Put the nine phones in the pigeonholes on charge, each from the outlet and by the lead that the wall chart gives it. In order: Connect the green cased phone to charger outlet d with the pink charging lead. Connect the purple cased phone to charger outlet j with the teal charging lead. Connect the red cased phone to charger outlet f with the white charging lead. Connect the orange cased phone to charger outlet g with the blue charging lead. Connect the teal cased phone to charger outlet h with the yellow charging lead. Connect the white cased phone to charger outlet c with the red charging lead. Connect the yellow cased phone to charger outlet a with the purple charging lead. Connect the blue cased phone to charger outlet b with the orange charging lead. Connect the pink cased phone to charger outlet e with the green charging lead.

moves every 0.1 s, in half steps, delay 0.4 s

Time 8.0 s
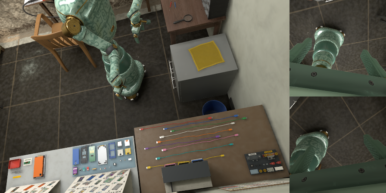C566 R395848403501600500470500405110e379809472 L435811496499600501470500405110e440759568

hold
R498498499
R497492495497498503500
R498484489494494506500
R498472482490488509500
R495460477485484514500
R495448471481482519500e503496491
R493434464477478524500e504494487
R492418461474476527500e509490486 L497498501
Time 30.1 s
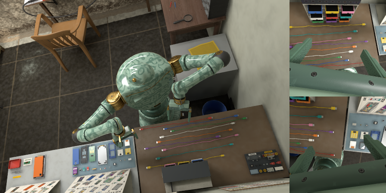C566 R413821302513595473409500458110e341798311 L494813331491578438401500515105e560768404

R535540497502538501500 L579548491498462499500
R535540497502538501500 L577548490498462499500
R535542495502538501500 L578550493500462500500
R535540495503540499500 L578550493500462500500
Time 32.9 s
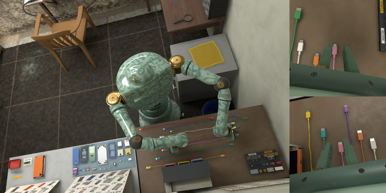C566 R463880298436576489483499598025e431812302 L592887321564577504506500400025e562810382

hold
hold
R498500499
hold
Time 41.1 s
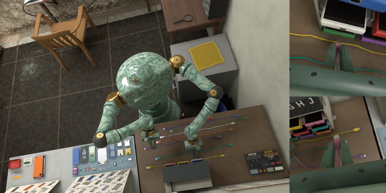C566 R450843295508577436401500487014e385776299 L517887284508577437401499487011e551810370

L502498482
L504498476
L505498472
L504500476
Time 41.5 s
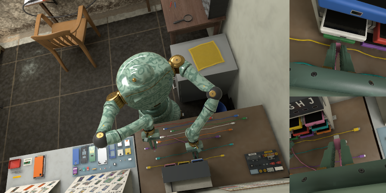C566 R450843295508577436401500487014e385776299 L518887282508577437401499487011e549810369

L503498480494500498500
hold
hold
L502498488
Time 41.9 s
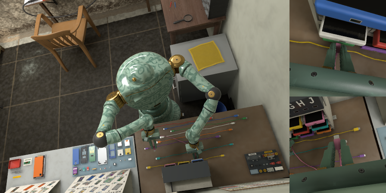C566 R450843295508577436401500487014e385776299 L518887280508578438401499487011e548810367

L501498496494500498510
L501498498494500498508
hold
hold
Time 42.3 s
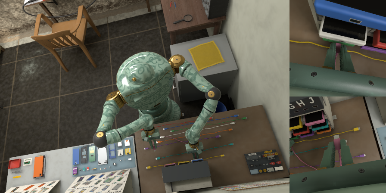C566 R450843295508577436401500487014e385776299 L518887280508578438401500487011e548810367

L499496504
L498486512
L501470522500498500500
L509444529500490500500
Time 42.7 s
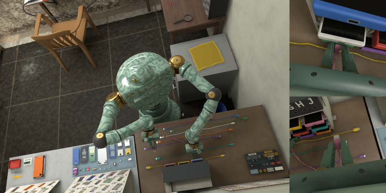C566 R450843295508577436401500487014e385776299 L518886279509577436401500487019e549810368

R502498501 L520420528500480500500
R516498497 L530408523500470500500
R534498494 L536402519500466500500
R561496489 L541400516502464501500
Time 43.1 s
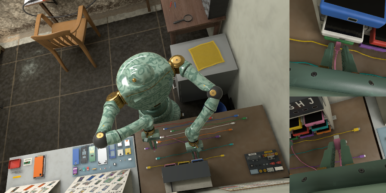C566 R450843295508577436401500487014e385776299 L519880284511576436401500484019e551805370

R583494486 L543398517502462501500
R594494483 L544406519500462500500
R601492482 L552414522500462500506
R603492482e578516507 L567440527500462500500
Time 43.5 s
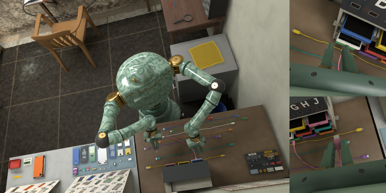C566 R458843293508577436401500487014e392776299 L526859288525576441408500461019e552791374

R601492482 L583470535501462498500
R600496479 L597492539501462498500e523496531
R594500479 L600498540500464500500e526504530
R575512477501498498500 L602504543500464500500e528510530
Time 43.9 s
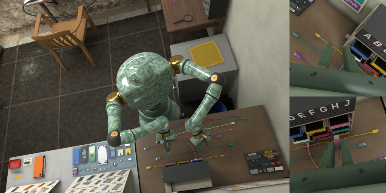C566 R479842289507577437401499488014e410777301 L537842292540577450422499437025e552780379

R555522474 L600504542500464500500e523508527
R534530476 L596504541501464498500
R518528479 L589502536501466498500
R506518487 L570502530500474500500
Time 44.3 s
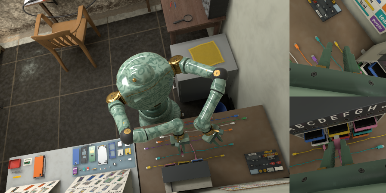C566 R498842285508577437401500487014e425782304 L559842301552577462442500419025e557780386

L545500522500482500500
L523498512
hold
hold
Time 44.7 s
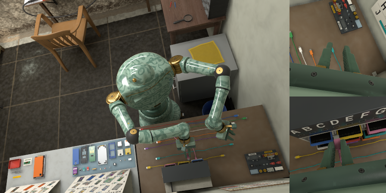C566 R504848280509577437401500487014e429788304 L578843309560577476463500407025e561781390

hold
hold
hold
L497500501
hold
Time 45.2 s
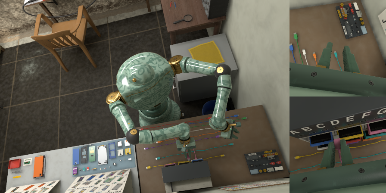C566 R504848280509577437401500487014e429788304 L581843310561576478466500406025e561782391

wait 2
R496496492498500499500
R492494485496500499500
R493496483 L498498499
R499498485
R501498485
R502498488
